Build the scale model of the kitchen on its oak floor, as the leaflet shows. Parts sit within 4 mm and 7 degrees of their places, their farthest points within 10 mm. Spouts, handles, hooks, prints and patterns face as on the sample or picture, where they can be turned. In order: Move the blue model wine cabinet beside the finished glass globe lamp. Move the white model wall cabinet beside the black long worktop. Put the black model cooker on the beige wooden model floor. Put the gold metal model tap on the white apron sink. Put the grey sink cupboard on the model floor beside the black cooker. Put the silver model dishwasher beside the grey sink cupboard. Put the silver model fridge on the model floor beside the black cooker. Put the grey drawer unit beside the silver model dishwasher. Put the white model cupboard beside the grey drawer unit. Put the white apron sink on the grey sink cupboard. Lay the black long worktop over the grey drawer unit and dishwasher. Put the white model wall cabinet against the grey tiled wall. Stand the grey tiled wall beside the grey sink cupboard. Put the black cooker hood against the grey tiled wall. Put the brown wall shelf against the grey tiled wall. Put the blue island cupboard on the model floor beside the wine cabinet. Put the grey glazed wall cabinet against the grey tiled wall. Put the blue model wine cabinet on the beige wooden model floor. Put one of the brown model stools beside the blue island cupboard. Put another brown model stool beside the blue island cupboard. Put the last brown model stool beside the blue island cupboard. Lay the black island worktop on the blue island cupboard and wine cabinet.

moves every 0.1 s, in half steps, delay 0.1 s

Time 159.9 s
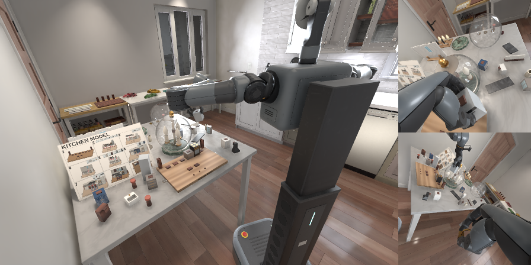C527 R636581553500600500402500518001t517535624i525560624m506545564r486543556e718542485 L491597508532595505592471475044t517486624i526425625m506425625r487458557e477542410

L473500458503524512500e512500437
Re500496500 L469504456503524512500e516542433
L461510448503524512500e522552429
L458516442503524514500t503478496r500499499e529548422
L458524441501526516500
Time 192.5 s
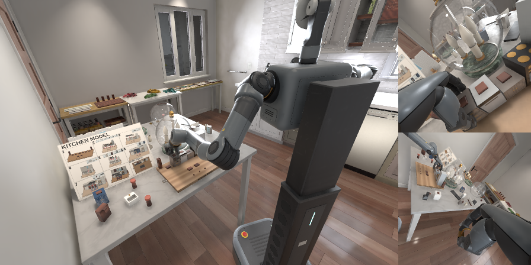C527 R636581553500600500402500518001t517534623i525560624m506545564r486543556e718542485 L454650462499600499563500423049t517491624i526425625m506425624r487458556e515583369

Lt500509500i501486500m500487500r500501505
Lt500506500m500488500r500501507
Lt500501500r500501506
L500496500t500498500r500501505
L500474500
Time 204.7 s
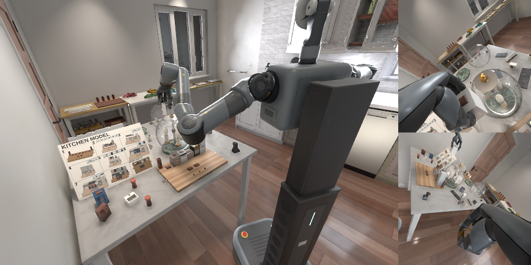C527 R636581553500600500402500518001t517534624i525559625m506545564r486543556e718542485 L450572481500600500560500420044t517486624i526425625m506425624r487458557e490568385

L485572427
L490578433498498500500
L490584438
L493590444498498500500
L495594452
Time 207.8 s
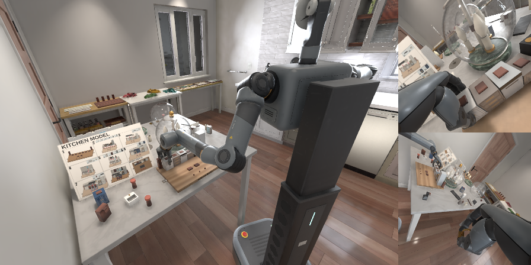C527 R636581553500600500402500518002t517534624i525559624m506545564r486543556e718542485 L444650454502600500562499421044t517486624i526425625m506425624r487458557e523593374

L502508498
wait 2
L500510498t502483497i499508499m500508498r500499500
Lt501494500i500503500m500503500r500499500
Lt500501500i500499500m500499500r500501500
Lt500501500i500499500m500499500r500501500
Lt500501500i500498500m500498500
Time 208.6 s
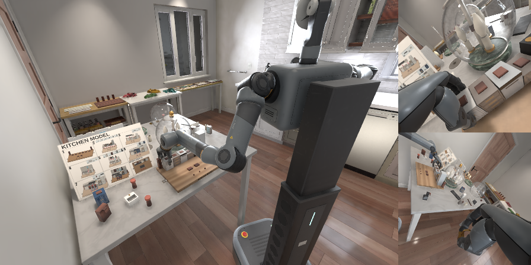C527 R636581553500600500402500518002t517533623i525558624m506545564r486543556e718542485 L444650454501600500562499421047t517488624i526424625m506424624r487458557e523593375

Lt500502500i500498500m500498500
Lt500505500i501493500m500493500r500500502
Lt500510500i501489500m500488500r500501505
Lt500506500i501490500r500502506
Lr500501506
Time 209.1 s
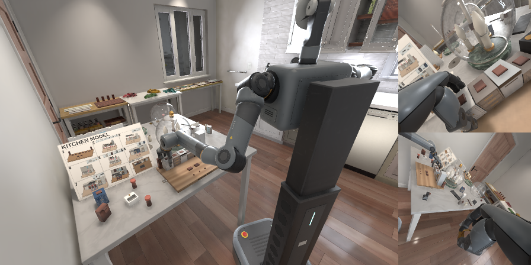C527 R636581553500600500402500518002t517533623i525558624m506545564r486543556e718542485 L444651454502600500562499421064t517495624i527414625m506414625r487459560e523593375

R500500500 Lr500500505
hold
L500494502
L500474502
L500452500500498500500
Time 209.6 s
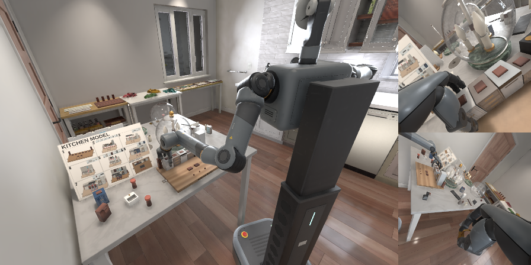C527 R636581553500600500402500518002t517533623i525558624m506545564r486543556e718542485 L444650454502600500562499421069t517496624i527411625m506411624r487459566e523593375

L495438490500492502500
L491436481498484502500
L486450471498474500500
L482468463498468500500
L480480461498466502500
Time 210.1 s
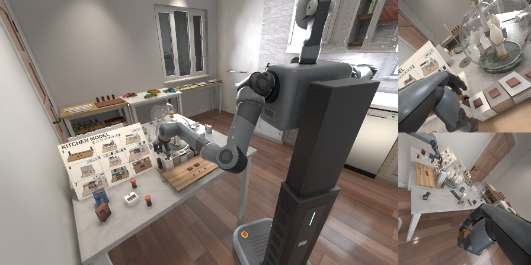C527 R636581553500600500402500518002t517533623i525558624m506545564r486543556e718542485 L442635449501600499573499432069t517496624i527411625m506411624r487459566e524592372

Rt502508498 L480488461498466502500
L480490461498466502500
L480492461496466504500
L482494461496466504500
L480496461498466504500
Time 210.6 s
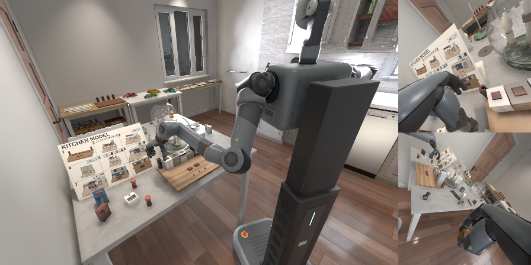C527 R636581553500600500402500518002t517534623i525559624m506545564r486543556e718542485 L436632438499600497591500459069t517496624i527411625m506411624r487459566e528595373

L480498461498466502500
L480498461498466502500
L480498461498466504500e503508510
L482500461498466504500
L481500459498466504500
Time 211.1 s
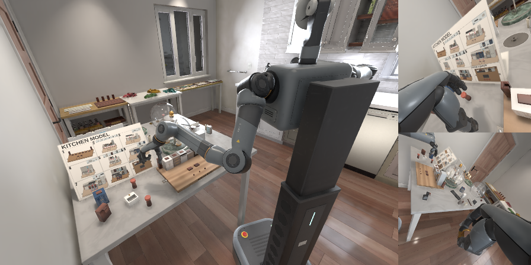C527 R636581553500600500402500518002t517534623i525559624m506545564r486543556e718542485 L431631428497600495599502488069t517496624i527411625m506411624r487459566e530598377

L480500461498466504500
L480502461498466504500
L480504461498466504500
L480504461498466504500
L480504461498466506500
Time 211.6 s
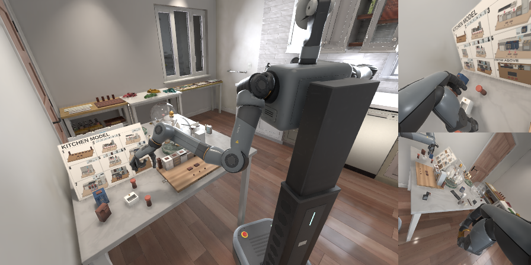C527 R636581553500600500402500518002t517534623i525559624m506545564r486543556e718542485 L425631416495600492597506524069t517496624i527411625m506411624r487459566e529600382

L480506461500466506500
L480508461500466506500
L480510461498466504500
L480512461500466504500e481500517
L480514461500466506500e481498515
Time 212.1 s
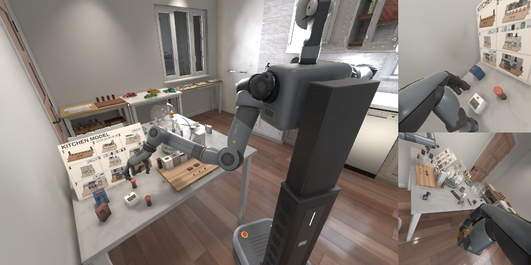C527 R636581553500600500402500518002t517534623i525559624m506545564r486543556e718542484 L419634405493599490584511554069t517496624i527411625m506411624r487459566e526602388

L480518461498466506500
L482528463500468506500
L482536467500470506500
L486540475500476504500
L491538483500486504500
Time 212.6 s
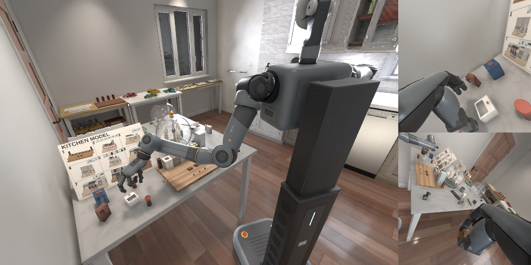C527 R636581553500600500402500518002t517534623i525559624m506545564r486543556e718542484 L414641395491599488563515576069t517496624i527411625m506411624r487459566e521602393

L496528492500494502500
L500516496
L502508498
R500500500 L502506500
hold
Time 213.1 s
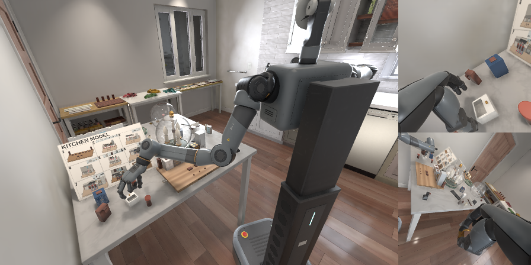C527 R636581553500600500402500518002t517534623i525559624m506545564r486543556e718542484 L413647394491599488559515579069t517496624i527411625m506411624r487459566e519602395

hold
hold
L492504506500504500500
L487512511500510500500
L481528511498514500500
Rt503507498i499494498 L479540509498514502500
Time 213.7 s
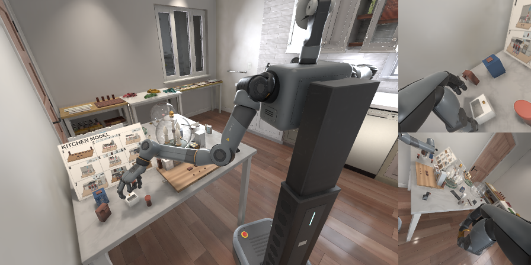C527 R636581553500600500402500518002t517534623i525559624m506545564r486543556e718542485 L412648395491599488561515578069t517496624i527411625m506411624r487459566e519602396

L484546503
L492544499
L498534496
L500524496
L498514498
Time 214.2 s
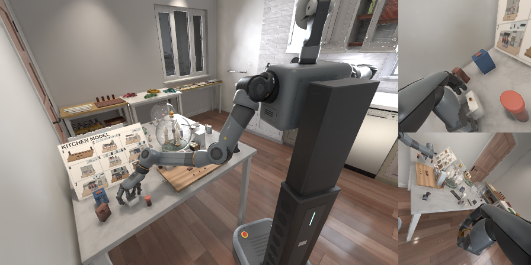C527 R636581553500600500402500518002t518534623i525559624m506545564r486543556e718542485 L408659396489599488567516573069t517496624i527411625m506411624r487459566e516601398

L498506498
L500502500
hold
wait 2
Lt500495500i500505500m500505500
hold
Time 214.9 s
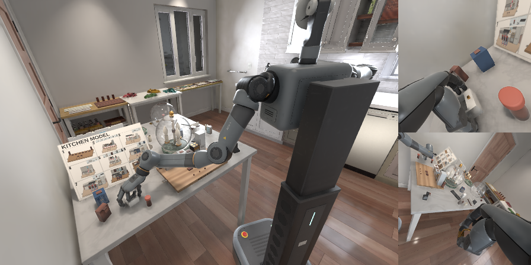C527 R636581553500600500402500518002t518534623i525559624m506545564r486543556e718542485 L408662395489599488567516573069t517496624i527411625m506411624r487459566e516601398

Lt500495500i500505500m500505500
Lt500495500i500505500m500505500
Li500505500m500505500
Lt500496500i500505500m500505500
Lt500496500i500505500m500505500
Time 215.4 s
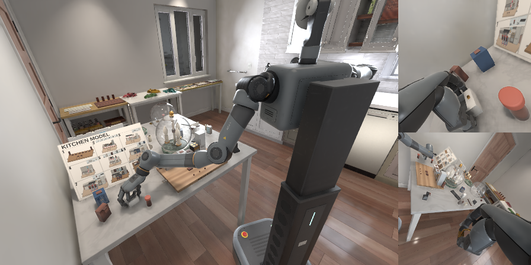C527 R636581553500600500402500518002t518534623i525559624m506545564r486543556e718542485 L408662395489599488567516573054t517489624i527419625m506419625r487459566e516601398

Lt500496500i500505500m500505500
Lt500501500i500505500m500501500
Lt500495500i500502500m500501500
Lt501486498i500504499m500505498r500500498
Rt501507498 Lt502478497i499507499m500509498r500500497
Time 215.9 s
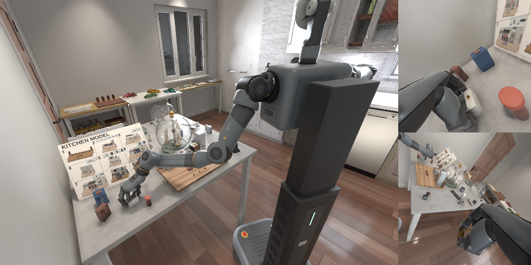C527 R636581553500600500402500518002t518534623i525559624m506545564r486543556e718542485 L408661395489599488567516573048t517487624i526423625m506423625r487459566e516601398

Lt502479496i499509498m500510497
Lt501478496i499512498m500512497r500500497
Lr500500497
hold
Lt502478496r500500497
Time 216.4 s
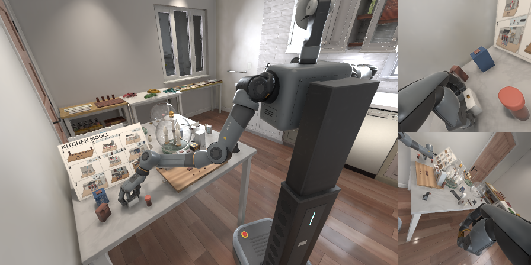C527 R636581553500600500402500518002t517534623i525559624m506545564r486543556e718542485 L408662395489599488567516573045t516485623i526424624m506423624r487459561e516601398

Lt501489499i500506499m500506499r500500499
Lt501500500i500499500m500501500r500500501
Lt500501500m500499500r500500502
Lt500501500i500498500m500498500
Lt500501500i500498500m500498500
Lt500502500i500497500m500497500
Lt500508500i501492500m500492500r500500502
Lt500508500i501490500m500490500r500500503
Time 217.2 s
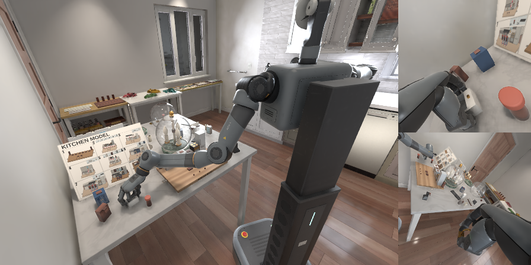C527 R636581553500600500402500518002t517534623i525559624m506545564r486543556e718542485 L408662395489599488567516573051t516488624i527420625m506420624r487459562e516601398

Lr500500504
hold
hold
Lr500500501
L500488500
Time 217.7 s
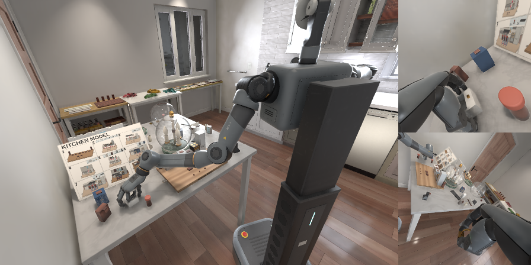C527 R636581553500600500402500518002t517534623i525559624m506545564r486543556e718542485 L408662395489599488567516573069t516496624i527411625m506411624r487459566e516601398

L500466500
L502450498500506500500
L502448496500516498500e512494465
L500458496500526496500
L498470496500530498500
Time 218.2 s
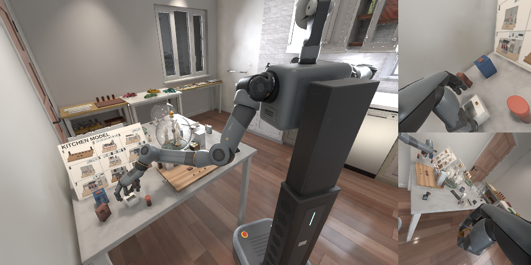C527 R636581553500600500402500518002t517534623i525559624m506545564r486543556e718542485 L408652395489599489571516569069t516496624i527411625m506411624r487459566e518601394

L498482494502532498500
L498488494502534498500
L498490494502534498500
L500492494502534498500
L500492494500534498500
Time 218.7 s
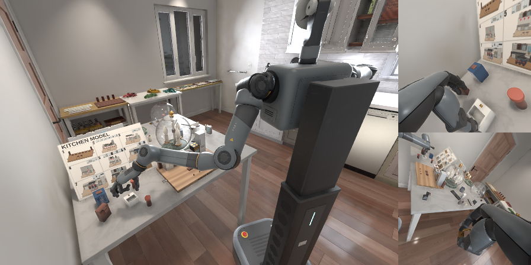C527 R636581553500600500402500518002t517534623i525559624m506545564r486543556e718542485 L407647394489599494590513541069t516496624i527411625m506410624r487459566e522598384

L498494494500532498500
L496494496502532500500
L498496496502534500500
L500496494502534500500
L498496494502534500500
